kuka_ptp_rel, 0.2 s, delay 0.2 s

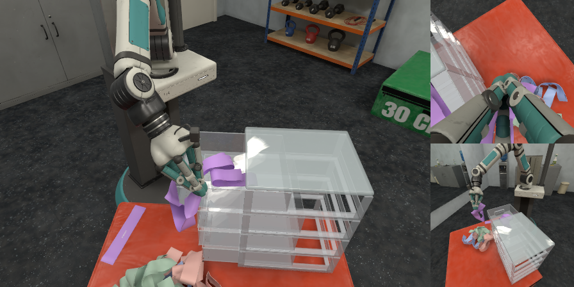R joints 38 25 96 49 42 65, 653 -306 967, 63 14 -76, -52 -66 -55, 4, tips 0 -2 148, 9 1 151, 1 8 151, -11 17 148, -7 2 150. Torso joints 567. Camera 989 -579 1464, -55 52 -65, 69 73 0

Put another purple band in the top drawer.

PTP_REL {A1 -2.52, A2 -7.81, A3 5.15, A4 -5.76, A5 -3.91, A6 5.09}
GRIP(39.6)
